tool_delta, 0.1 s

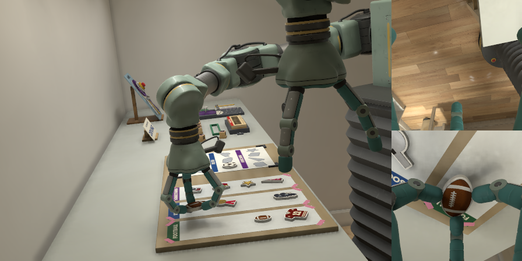R -49 385 962, 0 100 0, 16 0 -99, 37, tips 0 -26 132, 24 14 132, -23 13 132. L 151 195 677, 0 100 0, -33 0 95, 142, tips 0 82 147, 71 -41 147, -71 -41 147. Base. Camera 1251, -3 22 98, 99 11 0

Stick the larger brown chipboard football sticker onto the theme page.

R515424482500500464485t500505498i493495496m507496497 L500501500500500500500 B500500500
